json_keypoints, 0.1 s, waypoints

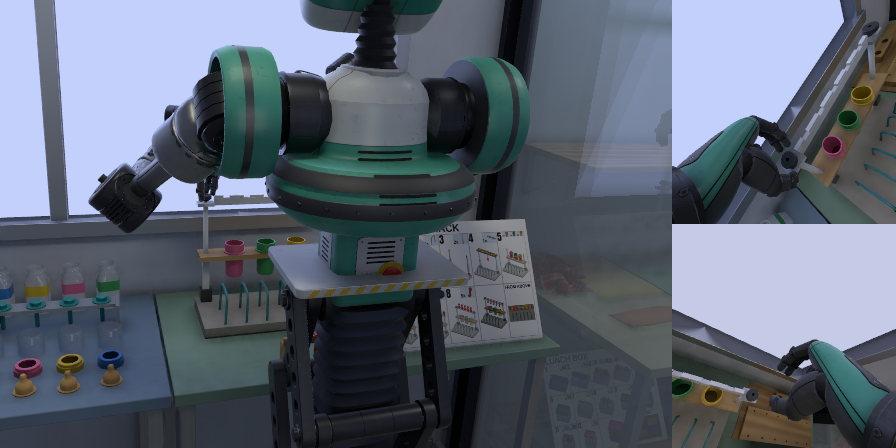R 574 -126 414, 0 -1 -100, 98 -20 0, 38, tips 15 20 125, 24 74 126, 7 74 125, -10 40 66, -22 39 59. L 570 174 300, 1 0 -100, -89 46 -1, 38, tips 15 -20 125, 24 -73 126, 6 -73 126, -10 -40 65, -22 -40 59. Base. Camera -945 391 724, 89 -33 -31, -32 -94 6
{"right": {"points": [574.3, -124.9, 534.3, 545.3, -120.4, 414.4, 602.4, -132.2, 414.3], "thumb": [14.7, 20.4, 124.7], "index": [23.9, 73.8, 125.8], "middle": [6.5, 73.7, 125.3], "ring": [-9.8, 40.2, 65.8], "little": [-21.6, 39.1, 59.4]}, "left": {"points": [568.7, 173.4, 419.6, 544.5, 187.0, 299.3, 596.0, 160.2, 299.9], "thumb": [14.7, -20.2, 124.5], "index": [23.7, -73.4, 125.6], "middle": [6.0, -73.0, 125.6], "ring": [-9.6, -40.2, 65.5], "little": [-21.7, -39.6, 59.4]}, "base": [0.0, 0.0, 0.000]}

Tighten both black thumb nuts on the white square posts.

{"right": {"points": [573.2, -124.8, 523.4, 546.4, -120.5, 403.2, 601.3, -131.9, 403.7], "thumb": [14.7, 21.4, 124.7], "index": [23.9, 71.8, 125.8], "middle": [6.5, 73.2, 125.3], "little": [-21.3, 38.5, 58.6]}, "left": {"points": [568.6, 174.9, 421.3, 544.1, 184.7, 300.9, 596.2, 163.8, 301.7], "thumb": [14.7, -21.2, 124.5], "index": [23.7, -72.4, 125.6], "middle": [6.0, -72.0, 125.6], "ring": [-9.6, -39.9, 65.7], "little": [-21.5, -39.6, 59.4]}, "base": [0.0, 0.4, 0.000]}
